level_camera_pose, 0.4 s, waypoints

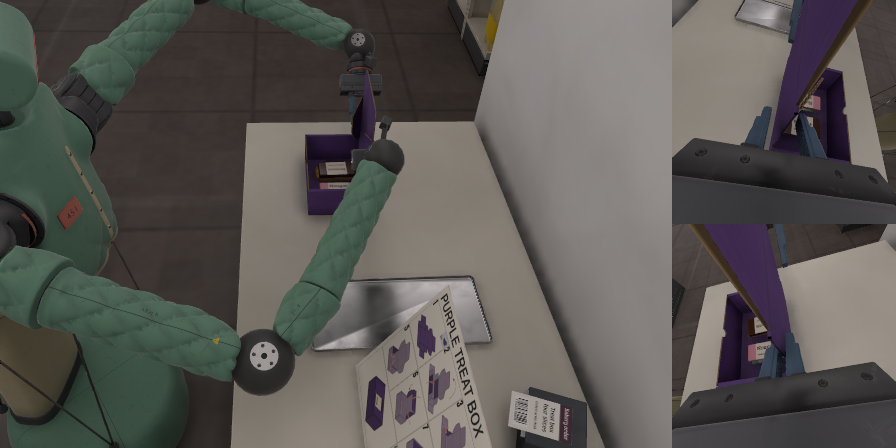R 126 942 1177, -7 63 78, 100 0 9, 7. L 113 944 1348, 6 63 -78, -100 0 -8, 35. Base. Camera 1103, 3 71 71, 100 -5 0
R532736544493563578600500509007 L528736587506563422400500492035 B500500500

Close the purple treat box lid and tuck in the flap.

R532736544494563577600500508005 L526728595508571430400504493066 B500500501
